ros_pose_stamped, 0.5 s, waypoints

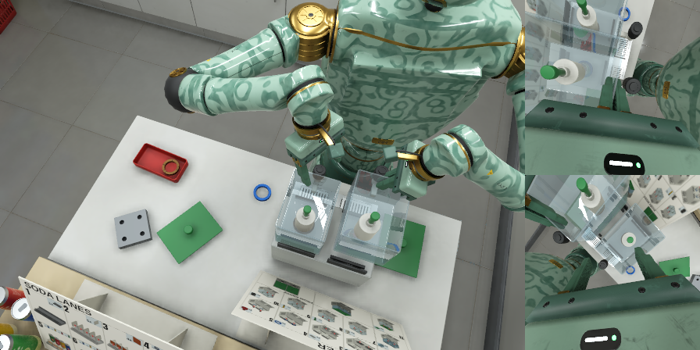R 361 -180 1166, 19 25 -95, 74 -68 -3, 76. L 346 -33 1100, -6 -38 -92, -98 18 -1, 3. Base. Camera 719 -230 1869, -42 -9 -90, -15 99 -3
right_pose: {position: {x: 0.3610, y: -0.1797, z: 1.1663}, orientation: {x: -0.905, y: -0.395, z: -0.137, w: 0.077}}
right_gripper: {position: 0.0762}
left_pose: {position: {x: 0.3464, y: -0.0328, z: 1.1003}, orientation: {x: 0.629, y: -0.753, z: 0.128, w: 0.147}}
left_gripper: {position: 0.0027}
base: {forward: 0.0000, left: 0.0000, turn_left: 0.000}

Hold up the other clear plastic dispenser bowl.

right_pose: {position: {x: 0.3433, y: -0.2287, z: 1.1871}, orientation: {x: -0.844, y: -0.507, z: -0.150, w: 0.091}}
left_pose: {position: {x: 0.3466, y: -0.0436, z: 1.0994}, orientation: {x: 0.629, y: -0.752, z: 0.134, w: 0.146}}
left_gripper: {position: 0.0000}
base: {forward: -0.0001, left: 0.0000, turn_left: 0.000}
